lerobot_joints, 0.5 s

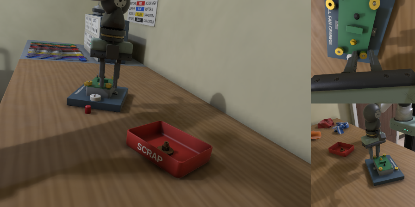R joints -48 57 -42 70 38 67 104, 620 286 70, 0 0 -100, 99 -15 0, 27. Torso joints 451. Camera 449 -385 256, 42 85 -32, 91 -40 14
{"j1.pos": -48.4, "j2.pos": 56.9, "j3.pos": -42.4, "j4.pos": 69.6, "j5.pos": 37.9, "j6.pos": 67.2, "j7.pos": 103.5, "grip.pos": 24, "t1.pos": 451.3}

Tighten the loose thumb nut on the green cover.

{"j1.pos": -41.4, "j2.pos": 52.7, "j3.pos": -27.8, "j4.pos": 69.7, "j5.pos": 24.6, "j6.pos": 63.2, "j7.pos": 43.4, "grip.pos": 24, "t1.pos": 451.4}
